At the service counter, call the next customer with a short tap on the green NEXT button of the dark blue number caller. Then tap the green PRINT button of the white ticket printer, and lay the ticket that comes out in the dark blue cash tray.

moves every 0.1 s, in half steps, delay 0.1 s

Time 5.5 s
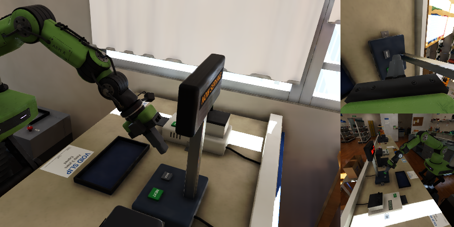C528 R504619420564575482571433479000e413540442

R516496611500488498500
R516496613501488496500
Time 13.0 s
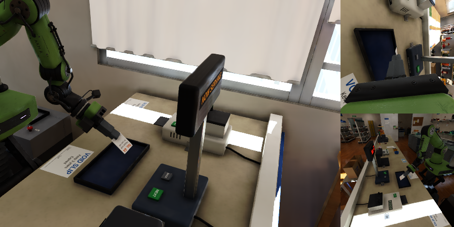C528 R463632444578562491559423476000e407532442

R488516480
hold
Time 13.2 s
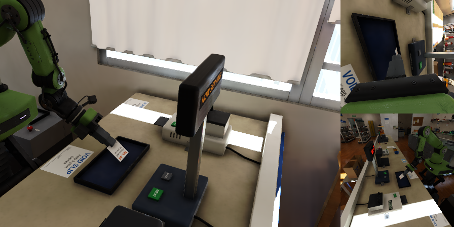C528 R461635440577563492560424476000e407534438

hold
hold
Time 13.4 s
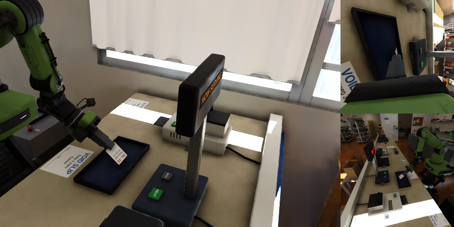C528 R461635440577563492560424476000e407534437

R498508498
R498518498
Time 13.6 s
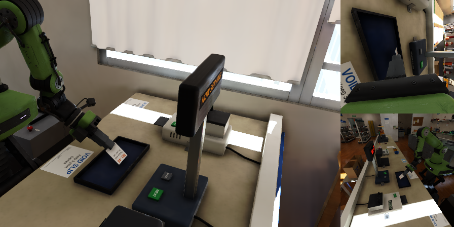C528 R461636440577563492560424476000e407534437

R496524498500498500500
R498520498500498500540
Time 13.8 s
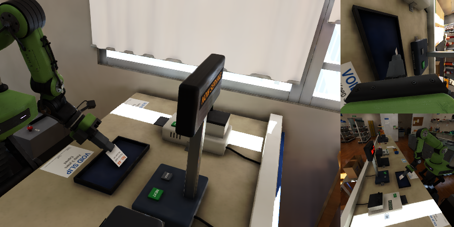C528 R461638440577563492560424476000e409537436

R496512498500500500540
R498502500500500500540
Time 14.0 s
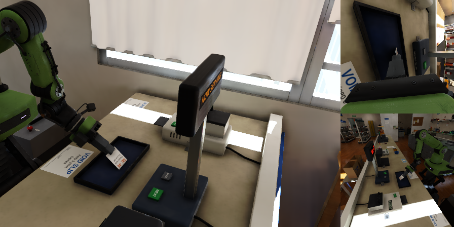C528 R461640440577563492560424476000e409539435

R496498501500500500540
R498498500500500498532
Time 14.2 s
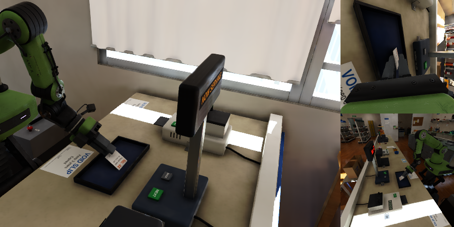C528 R461640440577563492560424476021e409539435

hold
R498498498500500500500
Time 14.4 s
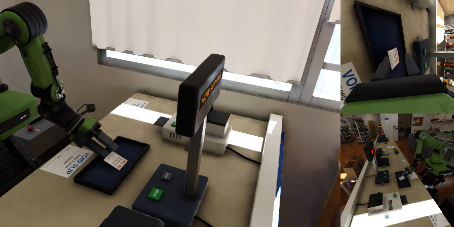C528 R461640440577563492560423476045e410539434

R498496500
R496494499
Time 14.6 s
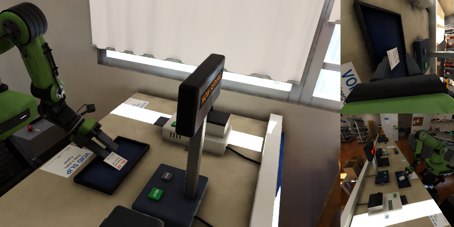C528 R461640440577563492560424476045e410539435

R484488502
R471478502
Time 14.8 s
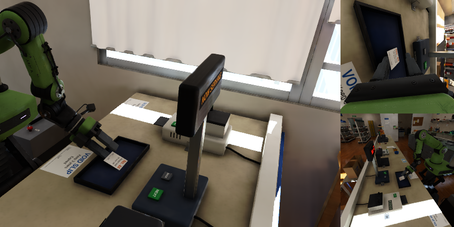C528 R461640440577563492560424476045e409539435

R469452502
R476426501500498502518
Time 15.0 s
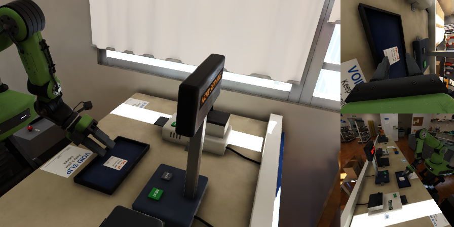C528 R458637440577563492560424476045e408537435

R486410500495494507500
R496406499492490515539
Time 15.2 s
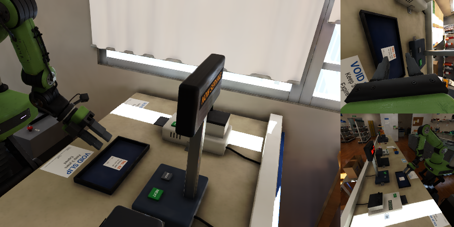C528 R456629440577564493561424477045e404530436

R502410500489488521500
R502418498489488523540
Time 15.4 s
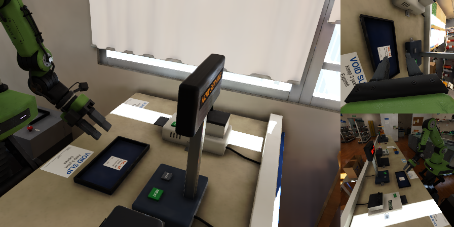C528 R456619440573568493566427482051e396520440

R502436498491490519536
R500454498494492515500
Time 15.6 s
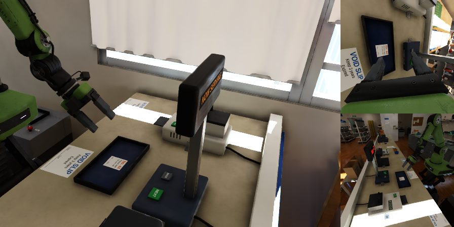C528 R456610440567574494574433489087e385510445

R498476498
hold
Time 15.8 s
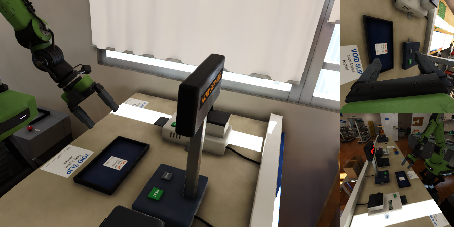C528 R457608440564577494576436491094e383509446

hold
R498498500
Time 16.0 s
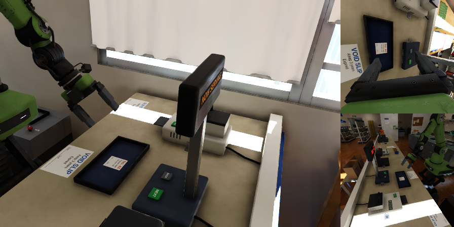C528 R457607440564577494576436491094e382508446

hold
hold
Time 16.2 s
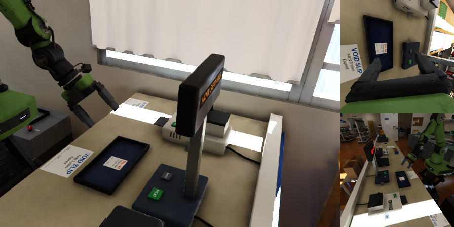C528 R457608440564577494576436491094e382508446

hold
hold
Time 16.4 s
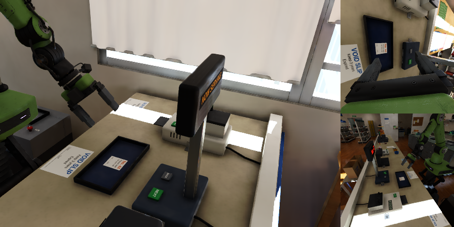C528 R457608440564577494576436491094e382508446

hold
hold
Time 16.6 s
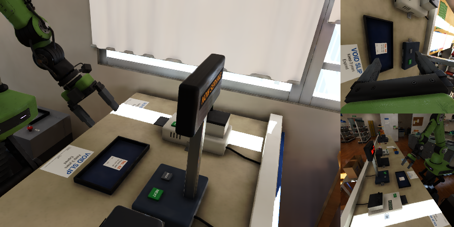C528 R457608440564577494576436491094e382508446

done
